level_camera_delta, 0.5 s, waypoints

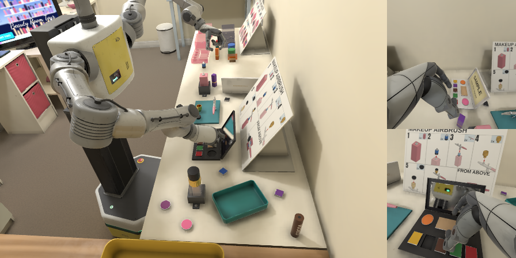R -6 739 816, 7 86 50, 98 3 -18, 26, tips 15 22 122, 17 81 123, 7 47 75, -11 44 67. L 62 579 1341, 7 82 -57, -99 0 -12, 16, tips 16 -28 122, 18 -73 123, 7 -47 80, -11 -44 71. Base. Camera 778, -7 64 77, 99 10 0

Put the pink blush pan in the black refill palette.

R433389369499557499502t499498500i500500500m500500504r500500504 L499499500500500500501t500501500i500501500m500500500r500500499 B500500500
